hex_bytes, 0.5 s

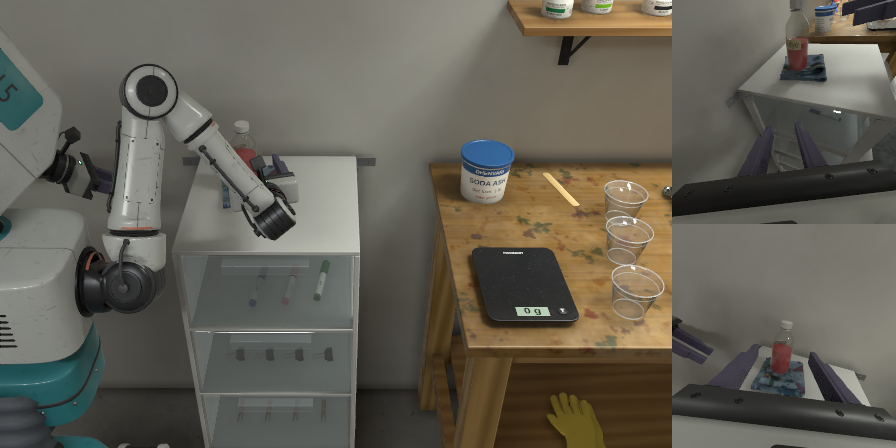R -175 746 1250, -26 14 95, 96 0 27, 92. L -443 861 1319, 73 57 37, 46 -1 -89, 40. Camera 1095, 0 58 81, 100 0 0

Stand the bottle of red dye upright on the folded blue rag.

done
